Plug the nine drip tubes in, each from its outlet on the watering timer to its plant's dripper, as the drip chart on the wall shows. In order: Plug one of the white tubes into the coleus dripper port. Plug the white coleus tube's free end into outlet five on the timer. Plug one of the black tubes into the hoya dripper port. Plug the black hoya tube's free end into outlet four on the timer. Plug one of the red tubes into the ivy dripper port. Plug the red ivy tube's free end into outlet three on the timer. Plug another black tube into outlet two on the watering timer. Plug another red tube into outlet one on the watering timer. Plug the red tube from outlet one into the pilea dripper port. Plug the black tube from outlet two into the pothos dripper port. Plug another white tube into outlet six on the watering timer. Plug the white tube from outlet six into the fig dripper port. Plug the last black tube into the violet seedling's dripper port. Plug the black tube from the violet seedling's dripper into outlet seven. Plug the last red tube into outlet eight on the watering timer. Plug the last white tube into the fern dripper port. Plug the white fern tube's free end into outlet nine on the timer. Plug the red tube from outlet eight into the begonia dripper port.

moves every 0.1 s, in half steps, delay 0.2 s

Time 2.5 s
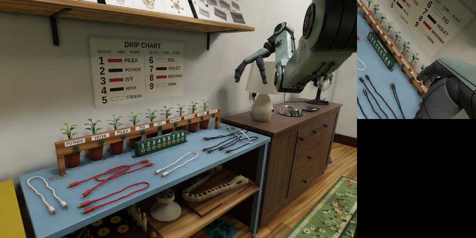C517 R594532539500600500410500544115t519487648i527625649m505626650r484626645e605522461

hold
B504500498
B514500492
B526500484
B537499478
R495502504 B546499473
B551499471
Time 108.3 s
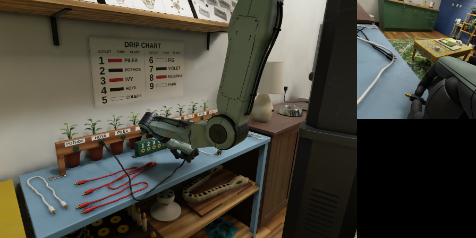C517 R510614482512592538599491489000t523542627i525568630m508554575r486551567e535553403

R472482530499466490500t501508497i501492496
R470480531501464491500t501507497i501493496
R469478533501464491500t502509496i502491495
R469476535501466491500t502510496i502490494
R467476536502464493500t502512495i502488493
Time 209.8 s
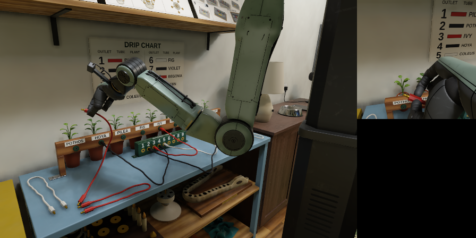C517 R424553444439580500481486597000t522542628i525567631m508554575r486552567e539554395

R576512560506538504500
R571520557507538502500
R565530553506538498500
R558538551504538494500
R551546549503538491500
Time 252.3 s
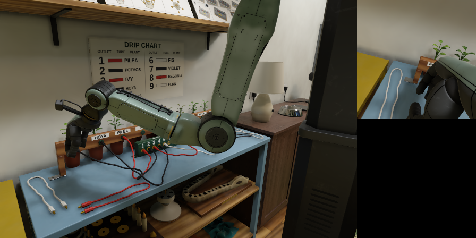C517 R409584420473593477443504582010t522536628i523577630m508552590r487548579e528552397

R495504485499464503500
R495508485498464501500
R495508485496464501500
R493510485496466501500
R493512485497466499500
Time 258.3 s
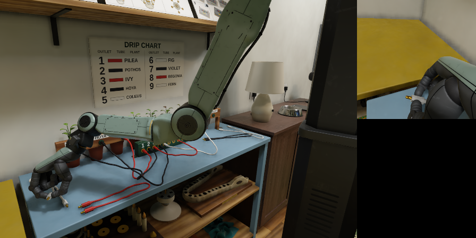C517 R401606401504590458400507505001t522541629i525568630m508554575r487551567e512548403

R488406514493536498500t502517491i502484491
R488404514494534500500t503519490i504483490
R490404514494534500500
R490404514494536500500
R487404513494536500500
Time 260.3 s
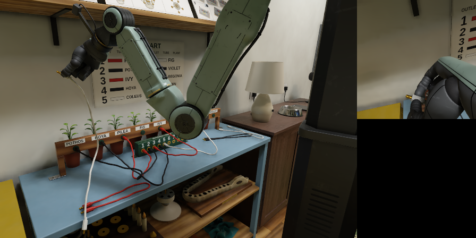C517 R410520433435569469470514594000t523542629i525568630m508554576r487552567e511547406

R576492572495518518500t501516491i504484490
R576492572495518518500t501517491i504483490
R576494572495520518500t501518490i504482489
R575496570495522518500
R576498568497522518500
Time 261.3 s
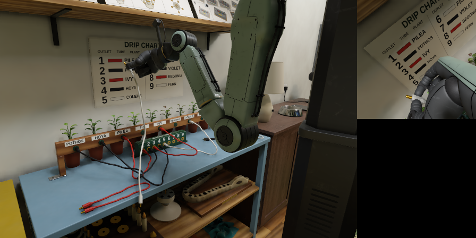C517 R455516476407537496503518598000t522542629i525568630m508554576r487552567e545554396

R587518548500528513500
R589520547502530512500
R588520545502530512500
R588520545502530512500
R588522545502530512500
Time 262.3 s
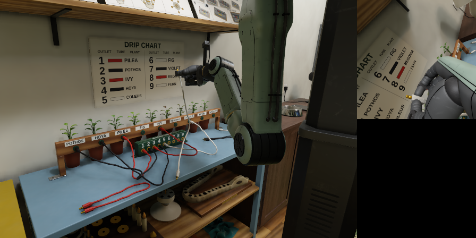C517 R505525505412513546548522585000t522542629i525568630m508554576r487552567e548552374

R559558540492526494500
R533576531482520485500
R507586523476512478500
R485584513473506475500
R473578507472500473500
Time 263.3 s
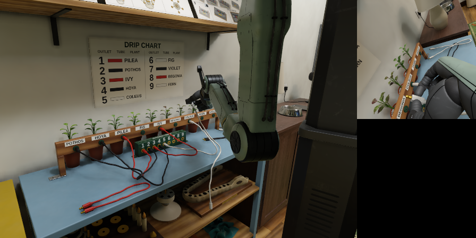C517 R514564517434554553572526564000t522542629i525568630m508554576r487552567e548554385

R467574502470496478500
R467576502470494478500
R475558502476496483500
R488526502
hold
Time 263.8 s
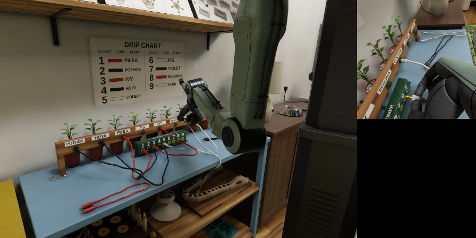C517 R505586516446578531575528560000t522542629i525568630m508554576r487552567e544554399

Rt500516491i504483489
Rt499511494i503487492m500500499
Rt499507497i502491495r500501499
hold
R496508499497498497500
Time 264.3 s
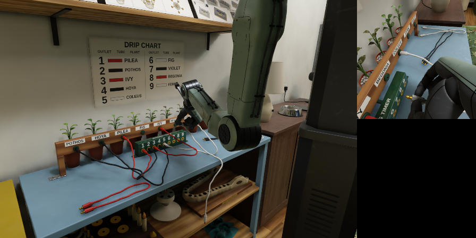C517 R505587516447580529576528559000t521542629i526568630m508554575r487552567e544554400

R484538501486498490500t501508496m500500501r500499501
R472566505476496485500
R471578509479496486500t501509495i501490494
R475578512484498490500t502511494i502489493
R481570512492500494500t502513494i503487492
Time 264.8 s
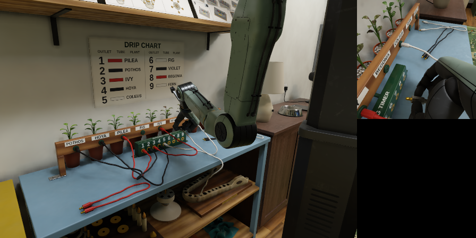C517 R501598517453587518576529558001t520541629i525567630m508554576r487552567e540553408

R487562513497500497500t504516492i503486492
R491556511t504518491i501485491
R490546509t504520490i499484491
R495530504
Ri502483490
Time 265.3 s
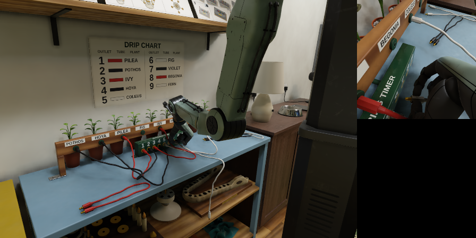C517 R497614520456589513577530556000t521541629i528566630m508554576r487552567e537551414

Rt503520489
hold
hold
hold
hold
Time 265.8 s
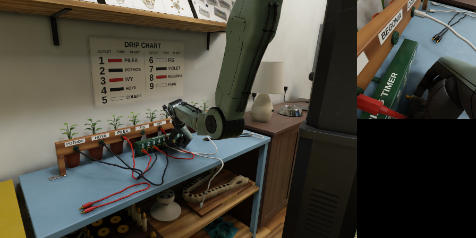C517 R496618521456589513577530556000t523541629i525567630m508554576r487552567e536551415

hold
hold
hold
hold
hold
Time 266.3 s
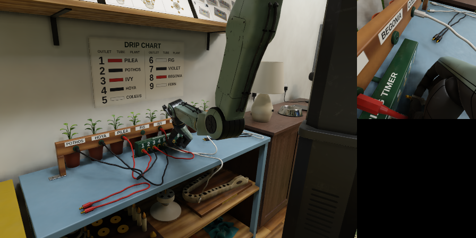C517 R496618521456589513577530556000t523541629i525567630m508554576r487552567e536551415

hold
hold
hold
hold
hold
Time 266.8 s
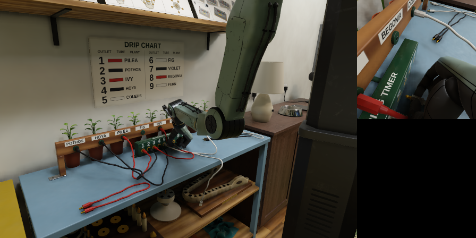C517 R496618521456589513577530556000t523541629i525567630m508554576r487552567e536551415

hold
hold
hold
hold
hold
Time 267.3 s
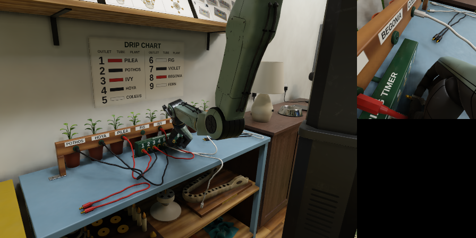C517 R496618521456589513577530556000t523541629i525567630m508554576r487552567e536551415

hold
hold
hold
hold
hold
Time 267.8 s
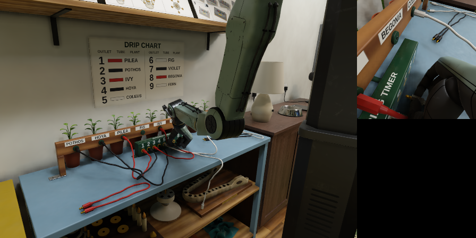C517 R496618521456589513577530556000t523541629i525567630m508554576r487552567e536551415

hold
hold
hold
hold
R494502500500500494500
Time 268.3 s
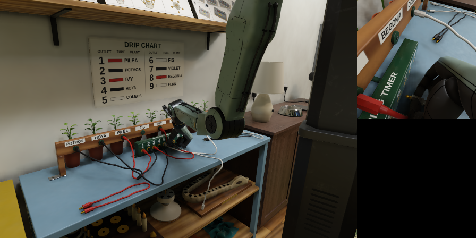C517 R496618521456589513577530556000t523541629i525567630m508554576r487552567e536551415

R487498500501502489500
R487498500503504489500
R487498500501504491500
hold
R494502500501500497500
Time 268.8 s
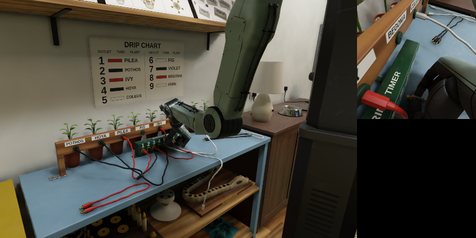C517 R495617521462591514580525555000t522542629i525567630m508554576r487552567e534551416

hold
hold
hold
hold
hold
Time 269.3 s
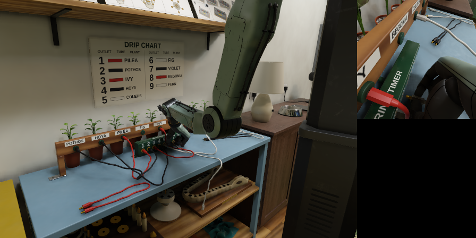C517 R494616521463592514580524555000t522542629i525567630m508554576r487552567e534551416

hold
hold
hold
hold
R496506501508506504500
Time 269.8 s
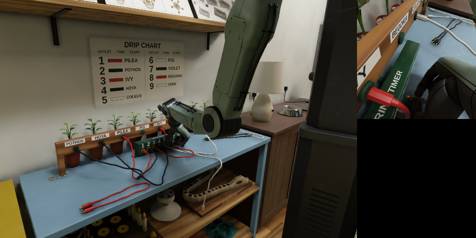C517 R494616520463592514580524556000t522542629i525567630m508554576r487552567e534551416

R496508501513508508500
R492506502513506508500
R490506507508504504500
R487506511504504501500
R485506513
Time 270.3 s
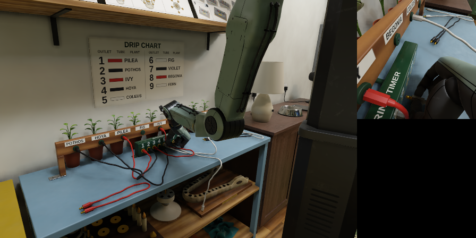C517 R494617521458588522580524554000t521542629i525567630m508554576r487552567e536552413

hold
hold
hold
hold
hold
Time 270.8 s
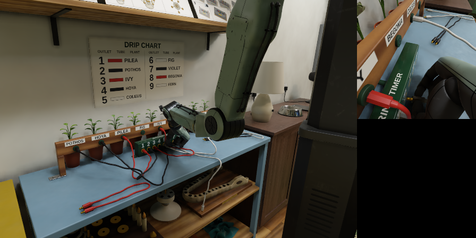C517 R493616522458588523580524554000t518542629i525567630m508554576r487552567e535551414

hold
R496506501499500496500
R501506496496498495500
R503506495492496494500
R501502497491494492500
R500502500494496494500
hold
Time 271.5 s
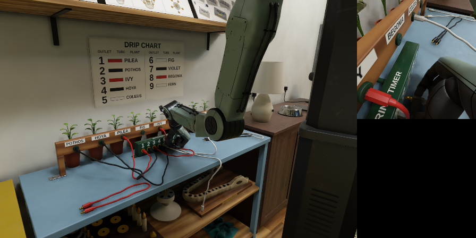C517 R494617521459589518579525556000t521542629i525567630m508554576r487552567e535551414

hold
hold
hold
R498506501506508500500
R498508501511516503500
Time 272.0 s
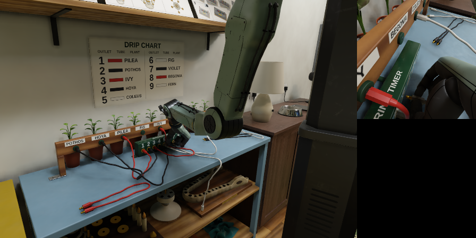C517 R494617521460591516578524557000t521542629i525567630m508554576r487552567e535551415

R494508502510514505500
R490510507507508502500
R487510511
R485508513
hold
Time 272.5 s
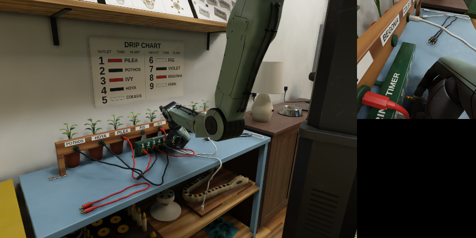C517 R494617521459588525582523552000t519542628i525567631m508554576r487552567e535551414

hold
hold
hold
R488510508
R491510505
R497508499
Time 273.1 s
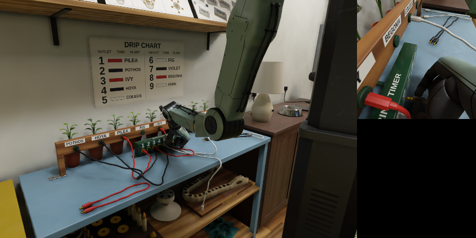C517 R494617522459588525582524552000t518542628i525567631m508554576r487552567e535551414

R499508496497500497500
R499508498494494494500
R500506500493492492500
R500504500493492492500
R500504500494494494500
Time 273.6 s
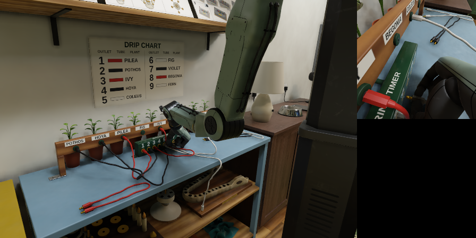C517 R494617521460589520580524555000t520542629i525567631m508554576r487552567e535551414

hold
hold
hold
hold
hold
R498504501502502499500
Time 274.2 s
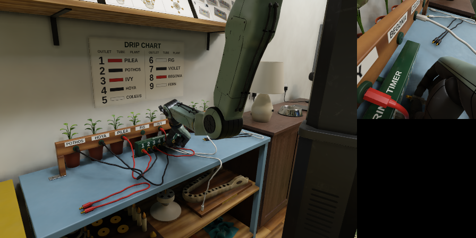C517 R495617521461591516579524557000t521542629i525567631m508554576r487552567e535551415

R496506499507506502500
R493508498512510505500
R490506501510508505500
R487508506505506503500
R487508511
R485508511502502499500
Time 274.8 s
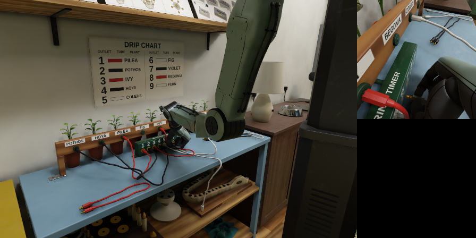C517 R494617521459588523581524554000t520542628i525567631m508554576r487552567e536552413

R487508511
hold
hold
hold
hold
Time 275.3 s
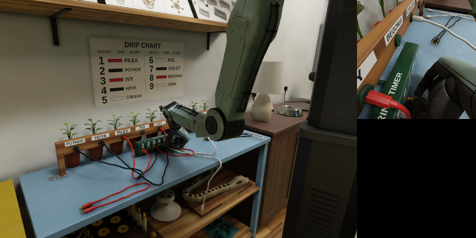C517 R493617522458587524580524554000t518542628i525567631m508554576r487552567e535551414

hold
R496508501499502496500
R501508496496498495500
R503508495493496492500
R503508497491494490500
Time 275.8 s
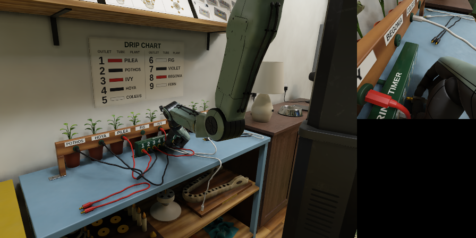C517 R494617521458588522580524555000t519542629i525567631m508554576r487552567e535552413

R500506500494496494500
hold
hold
hold
R496508499506506500500
R494508500509510503500
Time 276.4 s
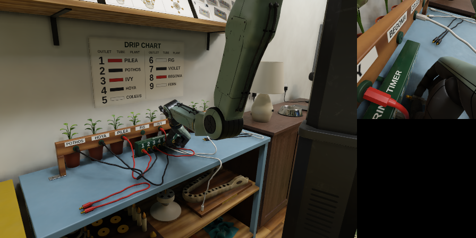C517 R495617521461590516579524557000t521542629i525567631m508554576r487552567e535551415

R490508503508508504500
R487510506507506502500
R487508511
R485508511
R485510511
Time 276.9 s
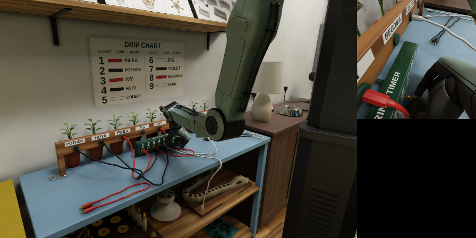C517 R494617521458588524581524554000t520542628i525567631m508554576r487552567e536551413

hold
hold
hold
hold
hold
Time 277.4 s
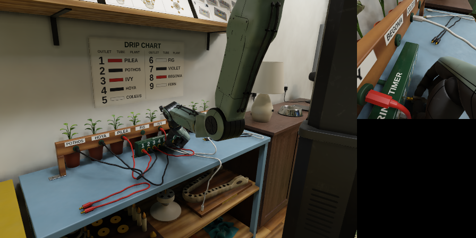C517 R493617522458588523580524555000t518543628i524567631m508554576r487552567e535551414

hold
R494510502499502496500
R501510496496500493500
R503510497493496492500
R502508499491492490500
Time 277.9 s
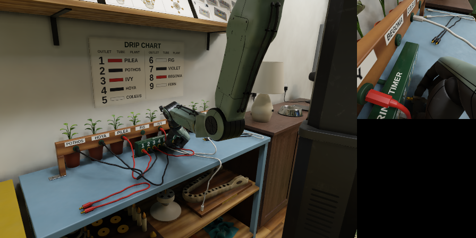C517 R494617521458588522580524555000t519542628i525567631m508554576r487552567e535552413

hold
hold
hold
hold
hold
